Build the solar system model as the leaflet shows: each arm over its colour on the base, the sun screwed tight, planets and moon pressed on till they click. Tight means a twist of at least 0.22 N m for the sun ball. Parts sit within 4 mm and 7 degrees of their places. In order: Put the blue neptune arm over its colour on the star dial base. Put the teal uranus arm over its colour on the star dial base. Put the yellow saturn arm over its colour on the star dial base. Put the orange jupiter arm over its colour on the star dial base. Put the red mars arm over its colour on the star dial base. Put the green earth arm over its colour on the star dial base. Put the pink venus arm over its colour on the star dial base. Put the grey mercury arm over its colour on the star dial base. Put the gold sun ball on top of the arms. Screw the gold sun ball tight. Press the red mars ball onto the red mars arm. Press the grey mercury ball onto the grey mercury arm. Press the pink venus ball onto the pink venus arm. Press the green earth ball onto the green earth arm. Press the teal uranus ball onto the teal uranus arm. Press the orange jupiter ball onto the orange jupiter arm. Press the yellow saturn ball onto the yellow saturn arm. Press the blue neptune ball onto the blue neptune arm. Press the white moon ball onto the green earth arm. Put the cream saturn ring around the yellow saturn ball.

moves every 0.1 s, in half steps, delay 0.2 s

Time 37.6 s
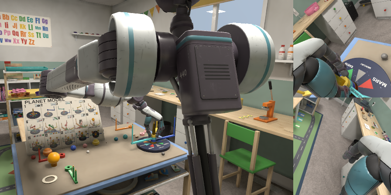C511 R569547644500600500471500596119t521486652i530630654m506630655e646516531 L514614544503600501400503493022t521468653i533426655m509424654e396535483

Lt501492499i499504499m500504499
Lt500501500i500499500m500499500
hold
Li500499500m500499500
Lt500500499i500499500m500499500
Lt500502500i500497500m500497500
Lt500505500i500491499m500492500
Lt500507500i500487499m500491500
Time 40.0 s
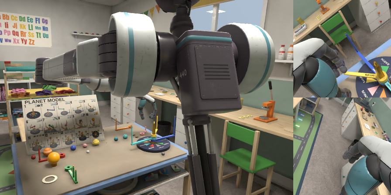C511 R569547644500600500471500596119t521486652i530630654m506630655e646517531 L498597574502600499420501440038t522471653i534413654m509413654e393522485

L436546619503430503500e532526524
L437544620503432503500e542530531
L438546616502434504500e551534536
L443542609502438504500e555532534
L454534584505450504500e549526532
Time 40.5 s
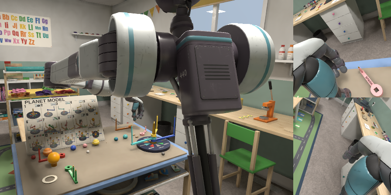C511 R569547644500600500471500596119t521486652i530630654m506630655e647517531 L481608604501600498469499405038t522471653i534413654m509413654e403528492

L469524558505464504500
L484512528
L495506509503494503500
hold
hold
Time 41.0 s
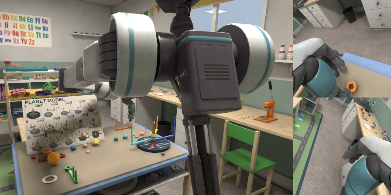C511 R569547645500600500471500596119t521486652i530630654m506630655e647517531 L474613617501600499496499400038t522471653i534413654m509413654e411532497

hold
hold
L502518501
L502536501
L503554500500502500500
